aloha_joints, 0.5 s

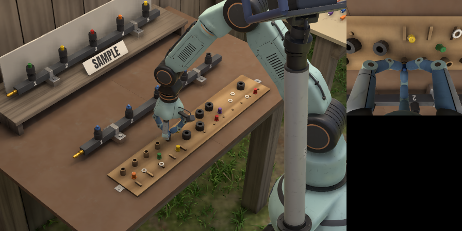R joints -13 27 112 -4 32 -44, 421 107 837, 0 0 -100, 50 87 0, 11, tips 0 -13 133, 12 7 133, -12 7 133. Torso joints 236. Base. Camera -495 1148 2109, 49 -57 -65, -75 -66 2
[-0.232, 0.463, 1.951, -0.065, 0.565, -0.766, 0.08, 0.000, -0.013, 0.133, 0.012, 0.007, 0.133, -0.012, 0.007, 0.133, 0.236, 0.000, 0.000, 0.000]

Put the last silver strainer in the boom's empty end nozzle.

[-0.234, 0.429, 1.949, -0.062, 0.602, -0.768, 0.00, 0.000, -0.011, 0.130, 0.008, 0.005, 0.129, -0.008, 0.005, 0.129, 0.236, 0.000, 0.000, 0.000]
